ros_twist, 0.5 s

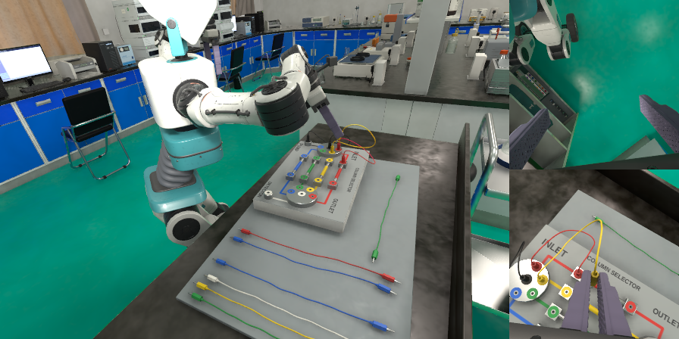R 435 -352 191, 45 -25 -86, -47 -88 1, 11. L 259 320 306, 0 0 -100, 0 100 0, 128. Base. Camera -91 -968 558, 31 79 -52, 91 -41 -8

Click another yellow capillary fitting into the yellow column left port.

right_twist: {linear: {x: 0.005, y: 0.106, z: -0.090}, angular: {x: -0.47, y: -0.59, z: -0.72}}
right_gripper: {position: 0.000}
left_twist: {linear: {x: 0.000, y: 0.000, z: 0.000}, angular: {x: 0.00, y: 0.00, z: 0.00}}
left_gripper: {position: 0.128}
cmd_vel: {linear: {x: 0.000, y: 0.000}, angular: {z: 0.000}}
